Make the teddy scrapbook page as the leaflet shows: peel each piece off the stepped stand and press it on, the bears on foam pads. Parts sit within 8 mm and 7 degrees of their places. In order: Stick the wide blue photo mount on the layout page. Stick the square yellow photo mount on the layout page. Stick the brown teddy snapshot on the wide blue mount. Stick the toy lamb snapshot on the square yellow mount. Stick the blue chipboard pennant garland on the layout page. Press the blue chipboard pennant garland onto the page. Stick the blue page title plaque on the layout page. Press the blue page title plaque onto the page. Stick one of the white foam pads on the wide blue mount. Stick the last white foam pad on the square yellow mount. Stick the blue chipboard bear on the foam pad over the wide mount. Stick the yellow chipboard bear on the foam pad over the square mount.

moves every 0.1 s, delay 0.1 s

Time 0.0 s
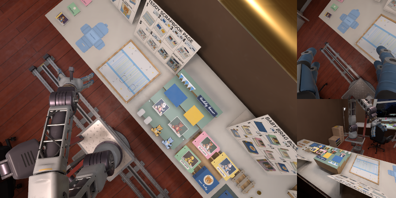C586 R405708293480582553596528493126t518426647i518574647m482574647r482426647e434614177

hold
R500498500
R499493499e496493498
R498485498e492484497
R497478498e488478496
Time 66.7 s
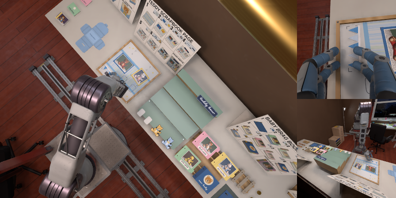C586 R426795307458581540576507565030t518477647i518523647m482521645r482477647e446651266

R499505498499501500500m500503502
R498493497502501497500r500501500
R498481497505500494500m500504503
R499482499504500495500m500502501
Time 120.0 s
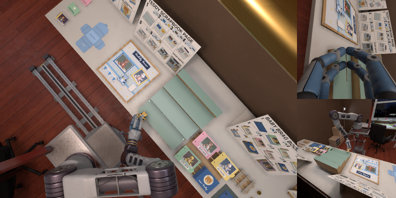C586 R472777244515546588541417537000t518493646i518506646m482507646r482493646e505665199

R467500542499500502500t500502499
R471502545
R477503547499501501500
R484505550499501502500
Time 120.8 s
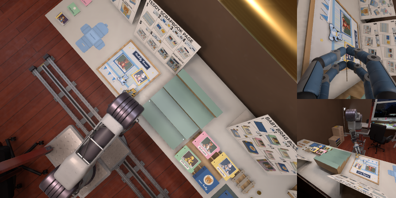C586 R458781284514549586545420538000t518493646i518506646m482507646r482493646e470662254

R501521522499500501500
R500520509
R500515502
R500509500
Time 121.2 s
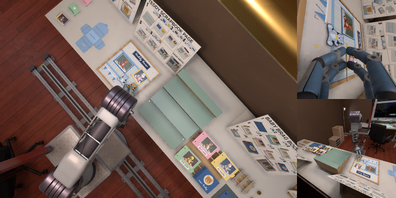C586 R458788290513549586546420539000t518493646i518506646m482507646r482493646e467667258

hold
hold
hold
R502498501496500505500t500500499i500499499m500497498r500503498
R504497502492501510500t500493501i500507501m500506500r500495500
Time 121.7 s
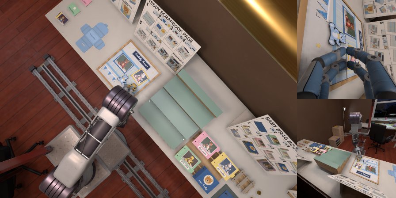C586 R458790290513550586546420539000t518493646i518506646m482507646r482493646e467669259

R506495504490501512500t500485501i500516501m500515500r500486500
R506496505489500512500t500484501i500518501m500518501r500483501
R506498505489499511500r500484500
R505500504490500511500t500495500m500507500r500488500
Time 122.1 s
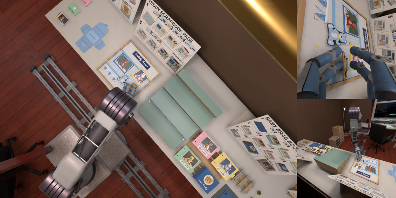C586 R460788292504563578559436549027t518478647i518521647m482521647r482480646e468655254

R504502503490500511500r500492500
R503503502491500511500r500495500
R502504502491500511500
R501505501491500511500r500499500
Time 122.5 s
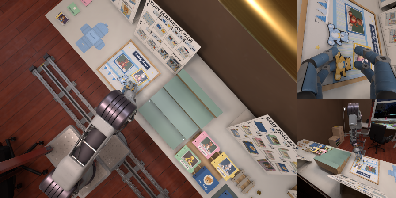C586 R462789293495572570567451555034t518475647i518525647m482525647r482471646e468651252

R501505501491500510500r500501501
R501505500492500509500r500503501
R500505500493499509500
R500505500493499508500r500504500
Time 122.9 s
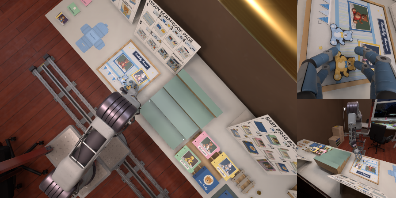C586 R462792293482578560574471561034t518475647i518525647m482525647r482471647e469649250

R500503500493500508500
R500502500493500508500r500503499
R501502501492500509500
R501503501491500510500
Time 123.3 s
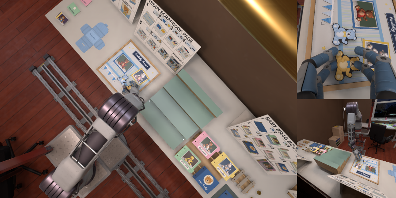C586 R462793292473581552576486563034t518475647i518525647m482525647r482475647e470650249

R501502501494500507500r500501500
hold
hold
hold
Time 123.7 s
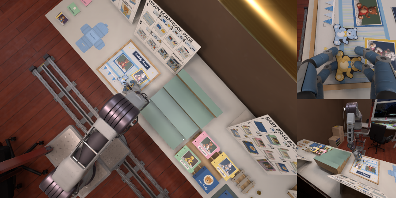C586 R462793293467582546577495564034t518475647i518525647m482525646r482475647e471650249

R499503499497500504500t500496500i500503500m500504501r500498500
R499504499495500506500t500493500i500507500m500508501r500493500
R496505496t500490500i500510500m500513501r500488500
R494505494498501502500m500515501r500487499
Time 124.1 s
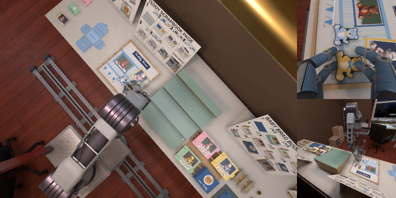C586 R462793293463582544577500564040t518472647i518528647m482526646r482473647e471650249

R494506495i500505500m500515502
R497505498499500502500r500497500
R498506499r500501500
R498506499
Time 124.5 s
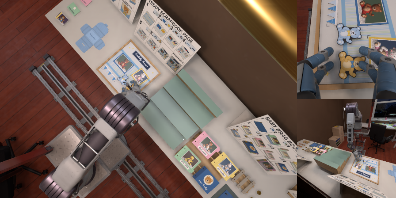C586 R461794291463582543577501564055t518465647i518535647m482536645r482462646e471651249

R497500498498501502500
R495493497497501503500
R488494491
R483499487m500497500
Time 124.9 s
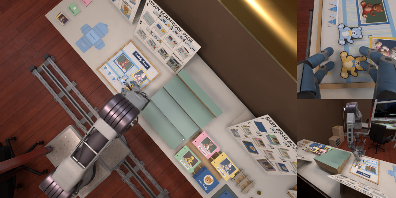C586 R459792290461582542577504563055t518465647i518535647m482542647r482463646e470648249

R487506490m500494500
R494509496
R499508499m500496500
R498509499m500496500
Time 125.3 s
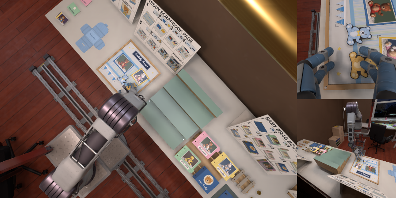C586 R455793287461582542577504563055t518464647i518535647m482540647r482463646e470649249

R498509498m500495500
R497506497499500501500
R497494497502500499500m500495502
R497482497504501496500
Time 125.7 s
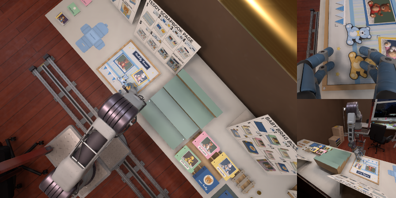C586 R455794287463582543577501564055t518465647i518535647m482539646r482463646e470648249

R498482498m500498501
R499492499501500499500m500501500
hold
hold
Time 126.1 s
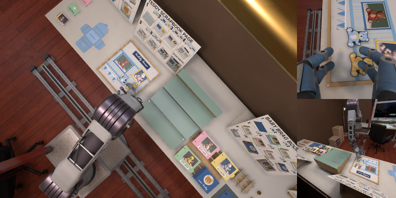C586 R454789286466582546577496563055t518464647i518535647m482535647r482463646e468644248

R500486500502500498500t500498500i500502500m500502500r500500501
R499471498505500495500t500495500i500505500m500505500r500496501
R501459494507500492500t500492500i500508500m500508500r500493500
R505456489507500491500t500490500i500511500m500511500r500490500
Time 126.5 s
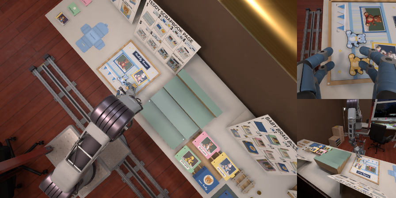C586 R454783286469581549577491563059t518463647i518537647m482537647r482462647e466638246

R509456482508500490500t500489500i500512500m500512500r500489500
R512461477508500490500t500489500i500512500m500512500r500488500
R513468475507500492500t500489500i500512500m500512500r500488500
R513475477506500493500t500488500i500512500m500512500r500488500
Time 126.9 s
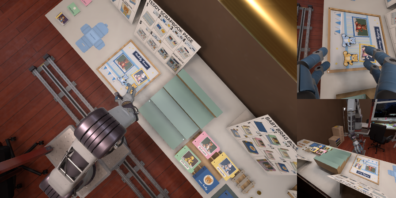C586 R459763278482579559574472561088t518448647i518552647m482552647r482448647e463619231

R511481482505500494500t500487500i500511500m500511500r500488500
R508486487503500496500t500489500i500511500m500511500r500488500
R504493493502500498500t500490499i500511499m500511499r500489499
R501498497t500493500i500510499m500510499r500491499
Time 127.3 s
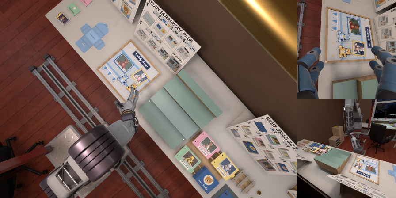C586 R462756271487577563572463559114t518434647i518564647m482564647r482435647e463614225

Rt500495500i500506500
Rr500497500
Rt500499500
hold
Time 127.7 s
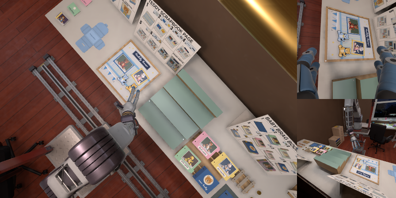C586 R463755270488576564572462559126t518426647i518575647m482575646r482426646e463614224

hold
hold
hold
hold
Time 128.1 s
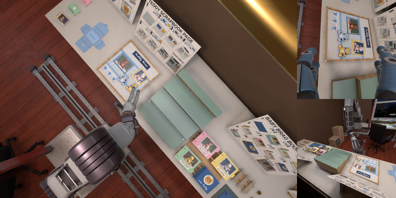C586 R463755270488576564572462559126t518426647i518574647m482575646r482426646e463614224

hold
hold
hold
hold
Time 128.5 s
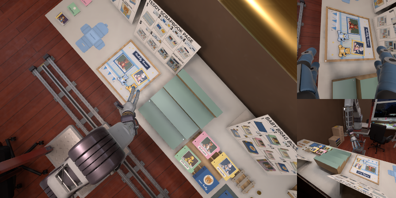C586 R463755270488576564572462559126t518426647i518574647m482575646r482426646e463614224

done
